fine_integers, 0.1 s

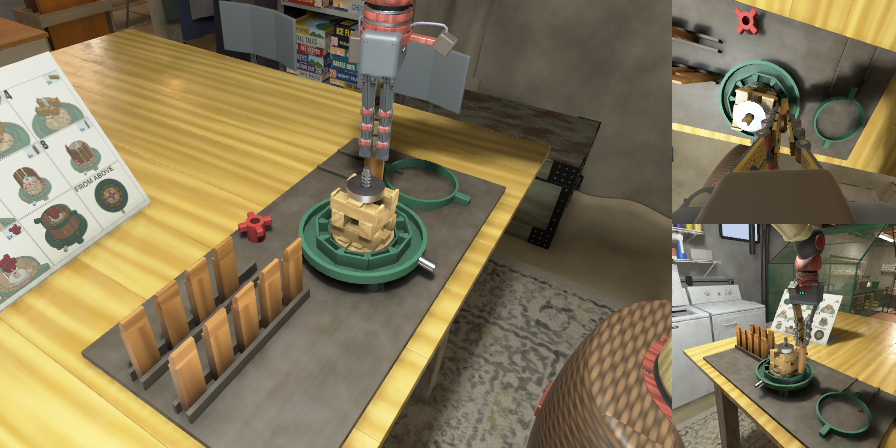R 567 -1 187, 1 0 -100, 42 -91 0, 9. Camera 196 548 558, 49 -60 -63, -76 -64 2
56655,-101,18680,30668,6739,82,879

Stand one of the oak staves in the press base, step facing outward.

56643,-19,17630,30666,6802,49,0
